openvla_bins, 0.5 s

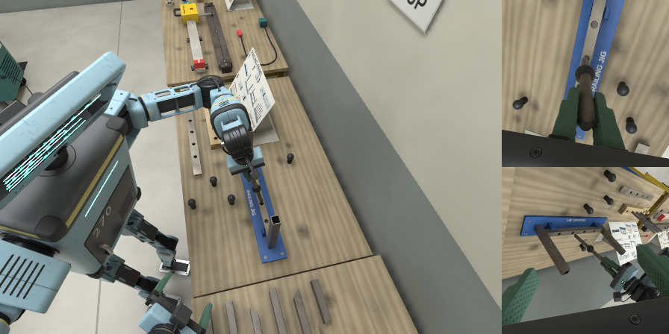R -148 296 654, 12 -25 96, -76 -64 -7, 110. L 3 33 960, 20 54 82, -95 29 5, 16. Base. Camera 1088, 0 -57 -82

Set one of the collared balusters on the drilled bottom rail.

128 128 128 128 128 128 255 129 135 139 127 128 128 2 128 128 128
